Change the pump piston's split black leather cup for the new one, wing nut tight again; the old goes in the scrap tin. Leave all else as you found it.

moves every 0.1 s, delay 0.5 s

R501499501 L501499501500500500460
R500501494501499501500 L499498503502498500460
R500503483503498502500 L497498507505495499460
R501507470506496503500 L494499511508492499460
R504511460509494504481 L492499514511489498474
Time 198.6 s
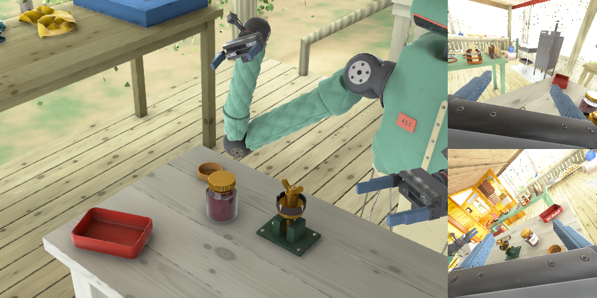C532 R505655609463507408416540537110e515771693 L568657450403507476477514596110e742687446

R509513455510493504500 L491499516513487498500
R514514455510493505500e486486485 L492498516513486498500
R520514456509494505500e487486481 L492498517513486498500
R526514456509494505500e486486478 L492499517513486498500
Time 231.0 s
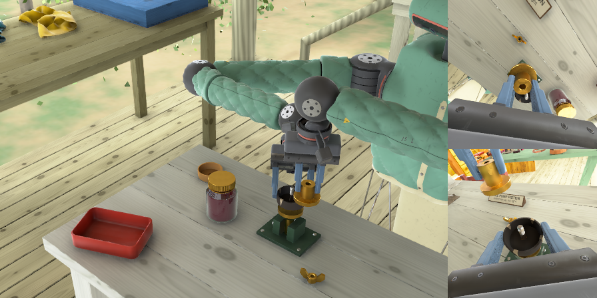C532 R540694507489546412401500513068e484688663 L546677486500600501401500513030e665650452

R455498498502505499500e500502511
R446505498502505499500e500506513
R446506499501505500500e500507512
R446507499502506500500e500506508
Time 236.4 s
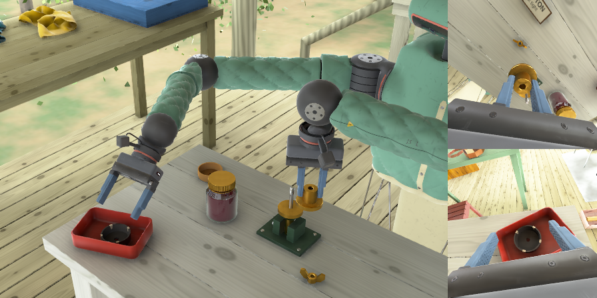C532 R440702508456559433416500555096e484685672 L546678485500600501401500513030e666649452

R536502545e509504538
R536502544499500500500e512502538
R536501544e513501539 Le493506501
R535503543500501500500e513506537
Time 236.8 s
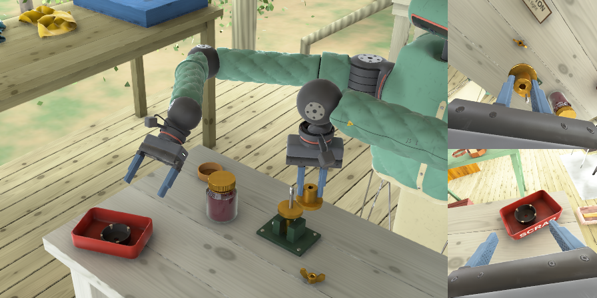C532 R455702526455559433417500555096e487686691 L546678485500600501401500513030e666650452

R535501542e514503536
R536504543500500500500e517504538
R534507542500500501500e518504537
R532512540e519505535
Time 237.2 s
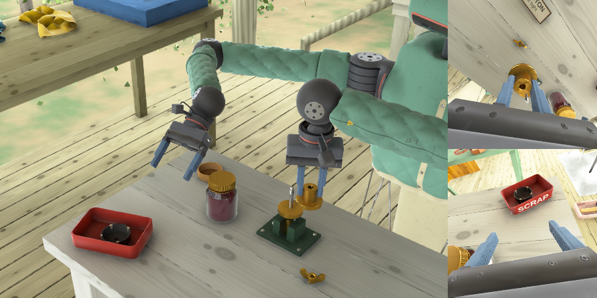C532 R469704546454557432417500556096e492687710 L546678485500600501401500513030e666650452

R524518529500501500500e514505525
R514522515e508504513
R506516506500500500500e502503504
R502506501
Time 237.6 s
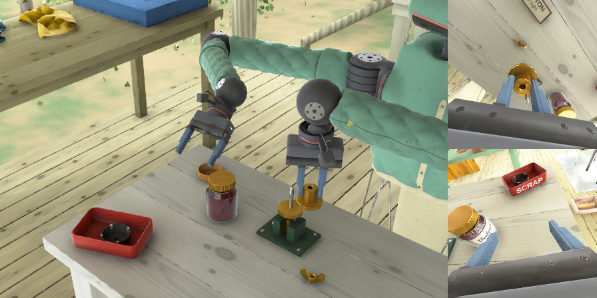C532 R484705564453557432418500557096e500688728 L546678485500600501401500513030e666650452

hold
R502498500
hold
hold
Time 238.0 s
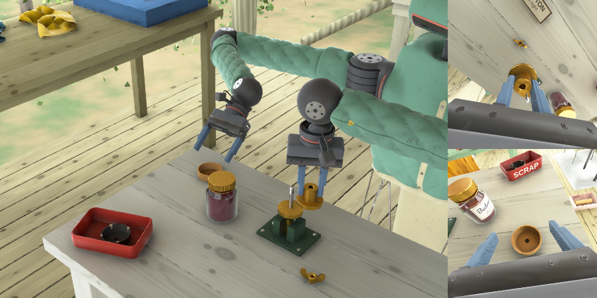C532 R492713574452556433418500558096e505689737 L546677485500600501401500513030e666650452

R499505497
R496512494499500500500
R496516493
R497515494
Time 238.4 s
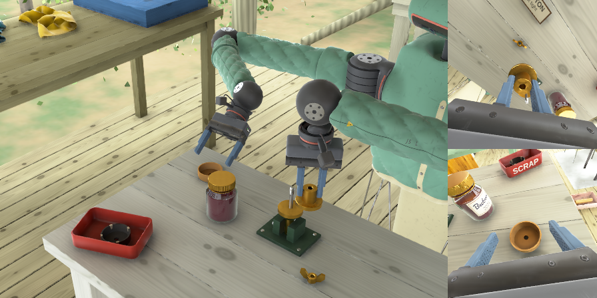C532 R492714575452556433418499557096e506690737 L546678485500600501401500513030e666650452

R499512496
R500510498
R501506499
R501502500
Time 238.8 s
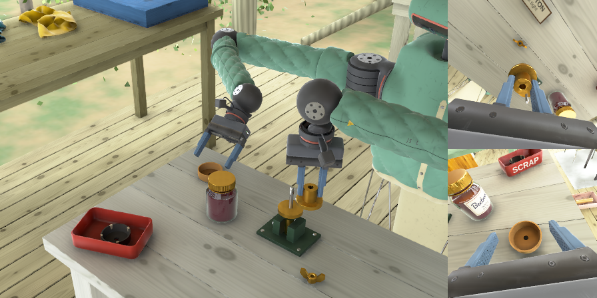C532 R491718573452556432418500558096e505691735 L546678485500600501401500513030e666650452

hold
R502499500
R502499500500500500467
hold
